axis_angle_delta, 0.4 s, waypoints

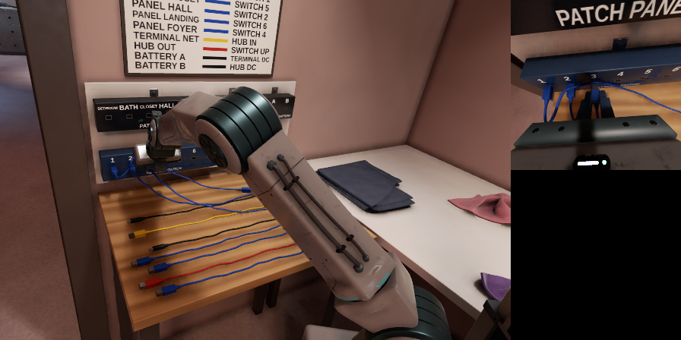R 619 -484 110, 40 -57 -72, -82 -57 0, 14. Base. Camera 300 335 555, 2 -89 -45, -99 -8 11

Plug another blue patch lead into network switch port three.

position: 0.7 -0.8 -0.1; rotation: -0.52 -0.68 0.52 0.1; gripper: 0.0
base: 0.0 0.0 0.0
